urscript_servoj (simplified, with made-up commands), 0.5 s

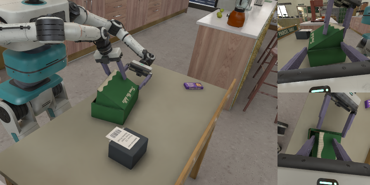R joints 105 -5 -106 95 -95 56 2, 405 174 948, 25 32 -92, 94 15 31, 67. L joints 45 60 -69 69 -19 79 -107, 448 225 911, 0 -99 -16, -99 -2 12, 128. Torso joints 372. Base. Camera 919 -759 1543, -32 78 -54, 89 44 10
right: servoj([1.8360, -0.0858, -1.8484, 1.6540, -1.6594, 0.9773, 0.0407])
right: rq_move(121)
left: servoj([0.7881, 1.0434, -1.1962, 1.2060, -0.3331, 1.3771, -1.8604])
left: rq_move(0)
set_torso([0.372])
set_base([0.000, 0.000, 0.0000])

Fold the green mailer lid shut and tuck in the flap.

right: servoj([1.8431, -0.0967, -1.8915, 1.7231, -1.7782, 0.9465, 0.1602])
right: rq_move(123)
left: servoj([0.7894, 1.0420, -1.1971, 1.2048, -0.3340, 1.3789, -1.8587])
set_base([0.000, 0.000, -0.0001])
